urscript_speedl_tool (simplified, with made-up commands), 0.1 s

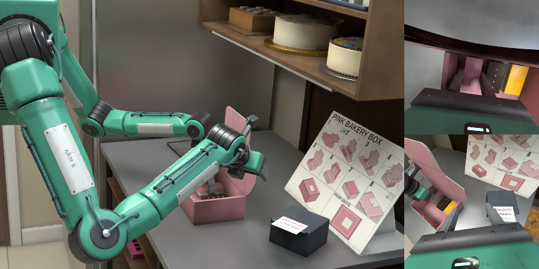R 160 593 1365, 39 64 66, 87 -2 -50, 66. L 61 756 1620, 20 98 7, 33 0 -94, 39. Base. Camera 794, 2 34 94, 100 -5 0

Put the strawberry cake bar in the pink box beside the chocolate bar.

right: speedl(in_tool([0.000, 0.000, 0.000, 0.00, 0.00, 0.00]), a=5)
right: rq_move(102)
left: speedl(in_tool([-0.010, -0.007, 0.020, 0.00, 0.00, 0.00]), a=5)
left: rq_move(167)
set_base([0.000, 0.000, 0.00])
